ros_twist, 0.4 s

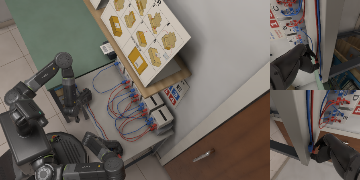R 422 -278 10, 7 -83 -55, 100 8 1, 10, tips 14 29 125, 15 65 125, 6 44 75, -10 40 66, -22 39 59. L 421 198 11, 17 81 -56, -98 20 0, 10, tips 15 -30 124, 15 -65 126, 7 -44 75, -10 -41 66, -22 -40 59. Base. Camera 270 -489 1544, 27 32 -91, 86 -50 8

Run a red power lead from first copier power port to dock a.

right_twist: {linear: {x: 0.001, y: -0.001, z: 0.000}, angular: {x: 0.00, y: 0.00, z: 0.00}}
right_gripper: {position: 0.000}
right_thumb: {thumb_x: 0.000, thumb_y: 0.018, thumb_z: 0.000}
right_index: {index_x: 0.003, index_y: -0.018, index_z: 0.001}
right_middle: {middle_x: 0.000, middle_y: 0.000, middle_z: 0.000}
right_ring: {ring_x: 0.000, ring_y: 0.000, ring_z: 0.000}
right_little: {little_x: 0.000, little_y: 0.000, little_z: 0.000}
left_twist: {linear: {x: 0.001, y: 0.000, z: 0.000}, angular: {x: 0.00, y: 0.00, z: 0.00}}
left_gripper: {position: 0.000}
left_thumb: {thumb_x: -0.001, thumb_y: -0.017, thumb_z: 0.001}
left_index: {index_x: 0.003, index_y: 0.020, index_z: 0.000}
left_middle: {middle_x: 0.000, middle_y: 0.000, middle_z: 0.000}
left_ring: {ring_x: 0.000, ring_y: 0.000, ring_z: 0.000}
left_little: {little_x: 0.000, little_y: 0.000, little_z: 0.000}
cmd_vel: {linear: {x: 0.000, y: 0.000}, angular: {z: 0.000}}
